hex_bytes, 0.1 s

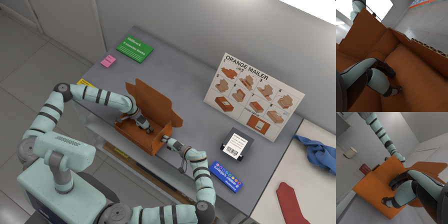R 7 1402 602, -42 82 38, -61 -57 54, 31, tips 12 18 105, 18 63 105, 3 60 105. L -101 1466 706, 3 100 4, -85 0 53, 28, tips 12 -19 104, 17 -59 104, 3 -60 105. Base. Camera 2300, 1 87 48, 100 -1 0

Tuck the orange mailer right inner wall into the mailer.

7D68147BE84C82D7CE9EE800800800800800800800800800800800800800800800D908007ED80080080D7FA800800800800800800
